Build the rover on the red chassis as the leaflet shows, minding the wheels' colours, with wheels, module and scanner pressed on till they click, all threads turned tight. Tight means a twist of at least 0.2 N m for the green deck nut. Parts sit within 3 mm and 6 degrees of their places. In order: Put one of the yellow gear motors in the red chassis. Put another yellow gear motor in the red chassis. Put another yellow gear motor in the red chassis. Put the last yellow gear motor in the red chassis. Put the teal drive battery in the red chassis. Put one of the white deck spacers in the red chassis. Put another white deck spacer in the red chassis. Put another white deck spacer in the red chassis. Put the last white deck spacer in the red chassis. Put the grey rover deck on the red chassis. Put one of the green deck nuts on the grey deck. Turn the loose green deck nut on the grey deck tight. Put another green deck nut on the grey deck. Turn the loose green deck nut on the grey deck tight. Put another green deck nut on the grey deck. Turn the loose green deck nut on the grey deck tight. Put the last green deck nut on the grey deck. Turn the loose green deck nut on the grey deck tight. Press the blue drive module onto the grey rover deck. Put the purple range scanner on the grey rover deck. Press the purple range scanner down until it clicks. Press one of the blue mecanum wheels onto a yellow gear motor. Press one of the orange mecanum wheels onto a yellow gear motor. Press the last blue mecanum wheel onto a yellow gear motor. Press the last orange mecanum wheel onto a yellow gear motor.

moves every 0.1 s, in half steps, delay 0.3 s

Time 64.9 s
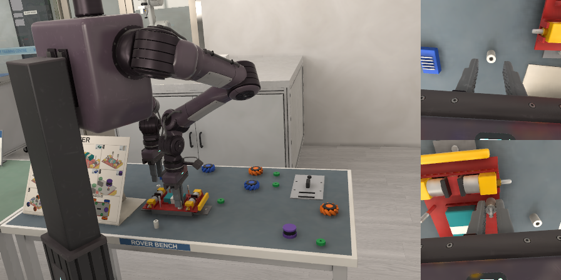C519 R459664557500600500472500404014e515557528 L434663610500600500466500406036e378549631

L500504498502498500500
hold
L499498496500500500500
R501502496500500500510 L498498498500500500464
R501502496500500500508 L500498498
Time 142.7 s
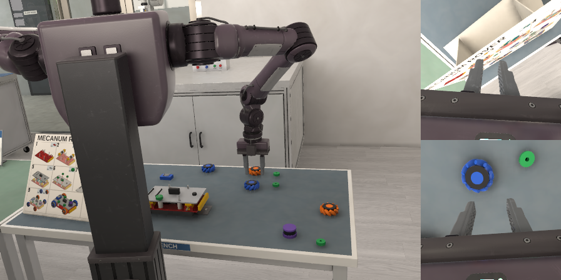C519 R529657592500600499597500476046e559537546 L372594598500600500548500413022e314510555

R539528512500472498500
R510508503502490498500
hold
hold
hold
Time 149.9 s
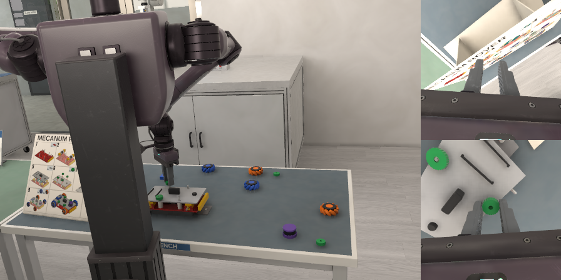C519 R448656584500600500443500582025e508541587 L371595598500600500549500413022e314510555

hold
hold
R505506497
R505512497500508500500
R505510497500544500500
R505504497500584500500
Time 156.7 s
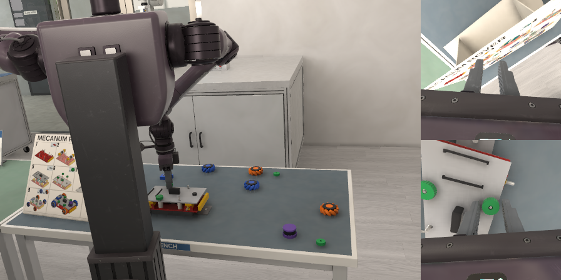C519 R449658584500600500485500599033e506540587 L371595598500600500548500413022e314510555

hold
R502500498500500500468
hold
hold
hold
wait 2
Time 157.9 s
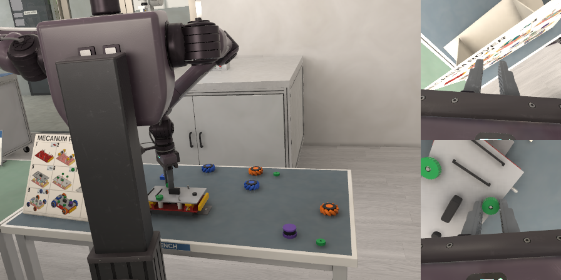C519 R449658584500600500466500594025e506541587 L371595598500600500548500413022e314510555

R502504498500604500500
R502504500500604500500
R502504500500602500500
R502504500500602500500
R502504500500604500500
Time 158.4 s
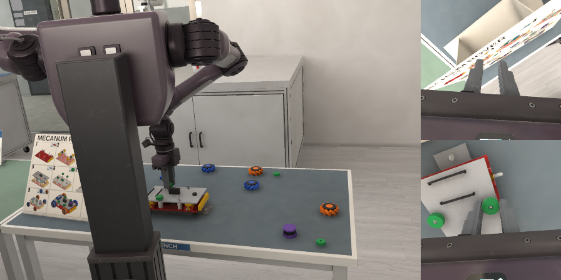C519 R449658584500600500557500582025e513550583 L371594598500600500548500413022e314510555

R504504501500604500500
R504504501500602500500e506526485
R504504501500602500500
R506504501500604500500
R506504501500604500500
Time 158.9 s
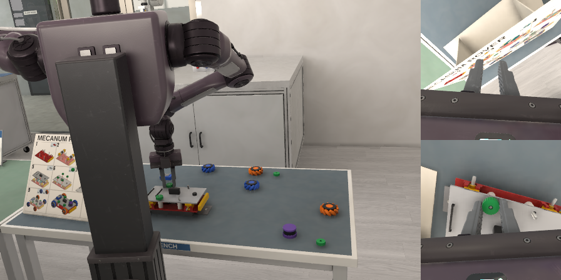C519 R448658583500600500600500497025e516559578 L371595598500600500549500413022e314510555

R506504501500604500500
R506504501500604500500
R506504499500604500500e499506496
R506504499500604498500e498498502
R506504499500602498500e497496504
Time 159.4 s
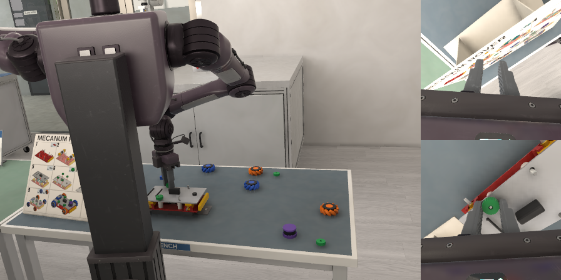C519 R448658584500600500552500415025e518567573 L371595598500600500549500413022e314510556

R506504499500602500500e500500500
R507504497500604500500e500498502
R507504497500604500500
R507504497500604500500e498500502
R507504497498578500500
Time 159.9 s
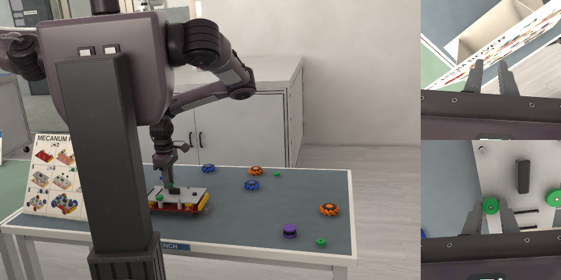C519 R448658584500600500457500410025e518568572 L371595598500600500548500413022e314510556

R507504495498536500500
hold
hold
R505504495500500500510
R505504495500500500508
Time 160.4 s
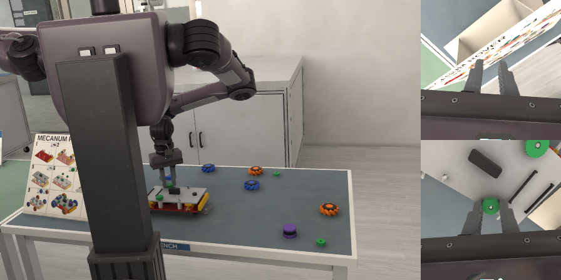C519 R448658584500600500407500464025e518568572 L371595598500600500548500413022e314510555

hold
hold
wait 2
R502498498500492500500
R502498500500456500500
R500496500500416500500e493474519
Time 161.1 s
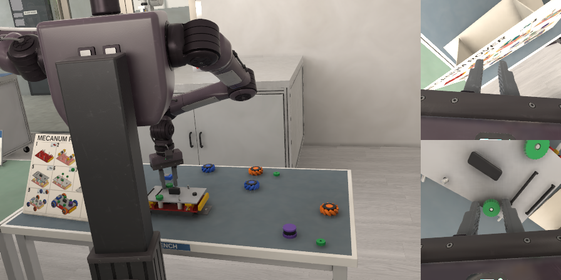C519 R449659584500600500407500464033e519568571 L371595598500600500548500413022e314510555

R500496498500400500500
R502496498500398500500
R502496498500396500500
R500496498500396500500e491468521
R500498498500398500500
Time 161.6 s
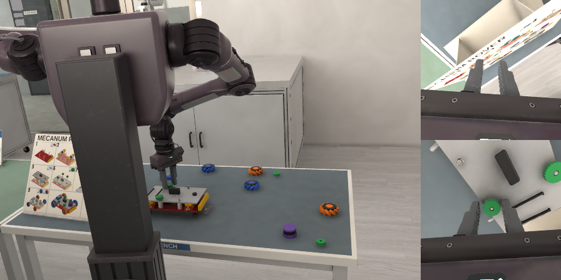C519 R449658584500600500438500422033e518564574 L371594598500600500548500413022e314510555

R500498498500398500500
R503498496500398500500e489468519
R502498498500398500500
R502498498500396502500
R500498498500396502500
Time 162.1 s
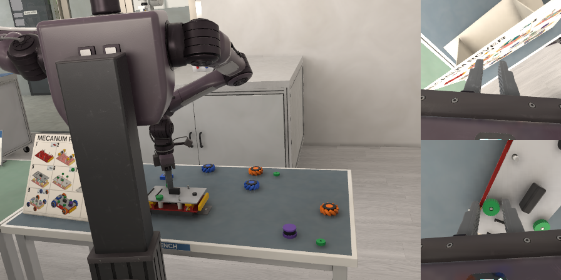C519 R449658584500600500532500405033e515557579 L371594598500600500548500413022e314510555

R502500498500398500500e479466517
R503500496500398500500
R500498498500398500500
R500498498500398500500
R502498498500396500500
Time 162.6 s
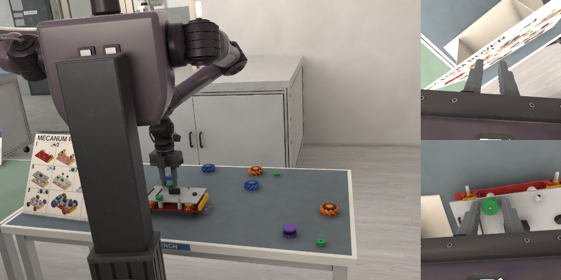C519 R449658584500600500597500475033e511548584 L371594598500600500548500413022e314510555

R502498498500398502500e489486504
R502500498500398502500e504502499
R503500496500396500500e502506498
R502500498500398500500e496498501
R500498498500398500500e498498502
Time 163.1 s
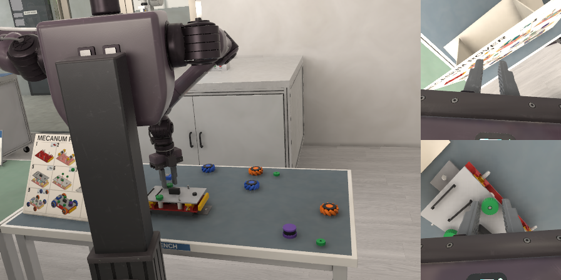C519 R449658584500600500574500567033e506540587 L371594598500600500548500413022e314510555

R500498498500396500500e500502500
R500498498500404502500e500498500
R502500498500442502500
R502500498500480500500
hold
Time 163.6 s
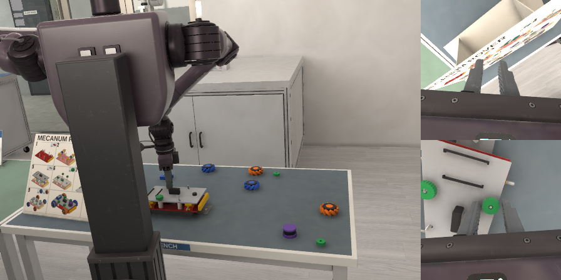C519 R449658584500600500484500599033e506541587 L371595598500600500548500413022e314510555

R502498498
hold
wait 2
R503500496
hold
hold
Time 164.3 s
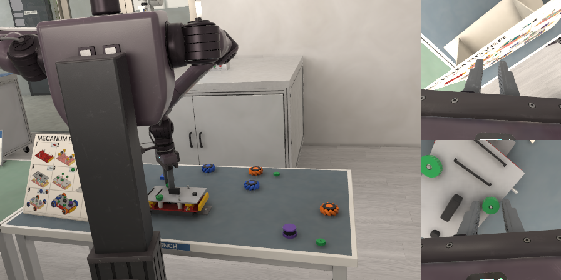C519 R449658584500600500459500591033e505540587 L371594598500600500548500413022e314510555

R502498498
hold
R502498498502500500468
hold
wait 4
R503500496498524500500
